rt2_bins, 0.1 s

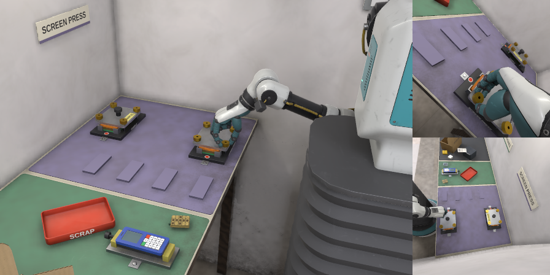R 386 -276 53, 0 1 -100, 98 19 0, 14, tips 10 32 123, 25 62 125, 6 60 125, -10 40 58, -22 41 53. Base. Camera 197 781 687, 20 -84 -50, -97 -25 4

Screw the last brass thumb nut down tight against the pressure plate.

0 128 128 128 127 128 118 253 129 128 128 128 128 128 128 128 128 128 128 128 128 129 127 128 128 128
